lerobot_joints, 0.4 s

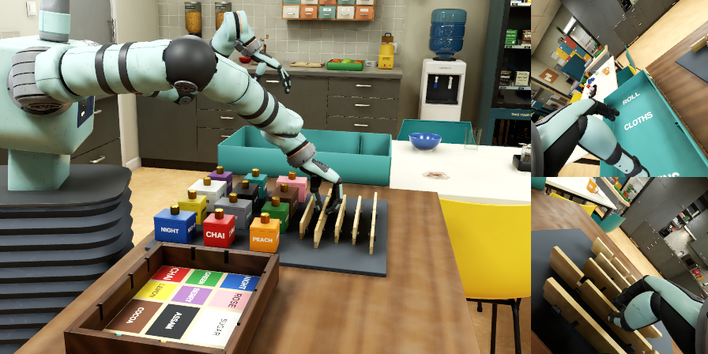R joints 99 51 -109 86 -136 61 -103, 627 -217 45, 0 0 -100, 94 -33 0, 1, tips 13 32 104, 20 46 106, 5 46 105. L joints 61 45 -12 103 95 -136 85, 565 243 240, 0 0 -100, -100 0 0, 81, tips 13 10 103, 18 -89 104, 3 -90 105. Torso joints 242. Base. Camera 357 -1286 438, 12 95 -28, 99 -12 1
{"right_j1.pos": 98.8, "right_j2.pos": 51.0, "right_j3.pos": -109.1, "right_j4.pos": 85.5, "right_j5.pos": -136.2, "right_j6.pos": 61.3, "right_j7.pos": -102.7, "right_grip.pos": 1, "right_thumb_x.pos": 12.8, "right_thumb_y.pos": 31.9, "right_thumb_z.pos": 104.3, "right_index_x.pos": 20.2, "right_index_y.pos": 45.5, "right_index_z.pos": 106.1, "right_middle_x.pos": 4.6, "right_middle_y.pos": 45.7, "right_middle_z.pos": 105.1, "left_j1.pos": 61.5, "left_j2.pos": 44.8, "left_j3.pos": -12.5, "left_j4.pos": 102.8, "left_j5.pos": 94.9, "left_j6.pos": -135.7, "left_j7.pos": 84.9, "left_grip.pos": 100, "left_thumb_x.pos": 12.8, "left_thumb_y.pos": 10.3, "left_thumb_z.pos": 103.3, "left_index_x.pos": 17.8, "left_index_y.pos": -89.0, "left_index_z.pos": 104.3, "left_middle_x.pos": 3.5, "left_middle_y.pos": -89.5, "left_middle_z.pos": 105.3, "t1.pos": 242.1, "forward.pos": 0.0, "left.pos": 0.0, "turn_left.pos": 0.0}

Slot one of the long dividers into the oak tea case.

{"right_j1.pos": 99.6, "right_j2.pos": 51.5, "right_j3.pos": -109.1, "right_j4.pos": 86.0, "right_j5.pos": -135.6, "right_j6.pos": 61.8, "right_j7.pos": -103.4, "right_grip.pos": 0, "right_thumb_x.pos": 14.1, "right_thumb_y.pos": 46.4, "right_thumb_z.pos": 98.5, "right_index_x.pos": 18.2, "right_index_y.pos": 38.1, "right_index_z.pos": 103.9, "right_middle_x.pos": 4.4, "right_middle_y.pos": 39.7, "right_middle_z.pos": 102.3, "left_j1.pos": 61.4, "left_j2.pos": 44.9, "left_j3.pos": -12.5, "left_j4.pos": 102.9, "left_j5.pos": 94.9, "left_j6.pos": -135.7, "left_j7.pos": 85.0, "left_grip.pos": 100, "left_thumb_x.pos": 12.8, "left_thumb_y.pos": 10.3, "left_thumb_z.pos": 103.3, "left_index_x.pos": 17.8, "left_index_y.pos": -89.0, "left_index_z.pos": 104.3, "left_middle_x.pos": 3.5, "left_middle_y.pos": -89.5, "left_middle_z.pos": 105.3, "t1.pos": 242.1, "forward.pos": 0.1, "left.pos": 0.1, "turn_left.pos": 0.0}
